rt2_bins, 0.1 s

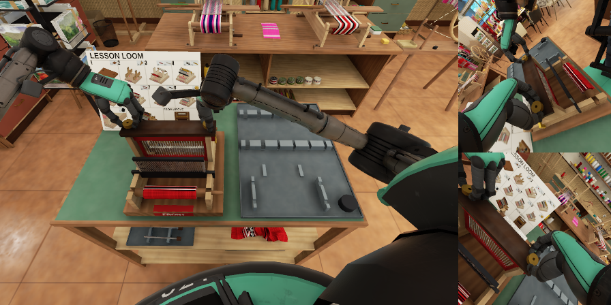R 480 -115 1040, 1 -1 -100, 100 -8 1, 19, tips 13 30 124, 25 63 125, 6 64 125, -10 43 56, -22 41 51. L 557 88 1040, 0 -1 -100, 27 96 -1, 20, tips 16 -28 124, 23 -64 125, 6 -62 125, -10 -42 56, -22 -42 51. Base. Head -20 51. Camera 81 -26 1427, 58 -22 -79, -35 -94 1

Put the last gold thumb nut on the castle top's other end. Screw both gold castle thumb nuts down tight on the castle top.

0 128 128 128 128 128 128 245 128 128 128 128 128 128 128 128 128 128 128 128 128 128 128 128 128 128 128 128 128 243 128 128 128 128 128 128 128 128 128 128 128 128 128 128 128 128 128 128 128 128
